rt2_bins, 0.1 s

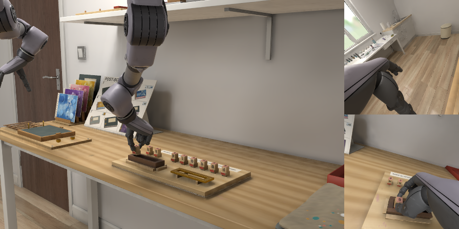R 257 -248 78, 29 9 -95, 25 -97 -2, 3, tips 15 35 124, 22 61 125, 5 44 68, -12 41 60, -27 38 55. L 578 177 257, 16 -2 -99, -1 -100 2, 96, tips 15 12 123, 26 -105 124, 5 -106 125, -16 -106 122, -40 -102 103. Camera -960 -29 406, 95 -27 -17, -27 -96 0

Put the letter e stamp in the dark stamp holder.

0 128 127 127 128 128 128 255 128 128 128 128 128 128 128 128 128 128 128 128 128 128 128 128 128 128 128 128 128 0 128 128 128 128 128 128 128 128 128 128 128 128 128 128 128
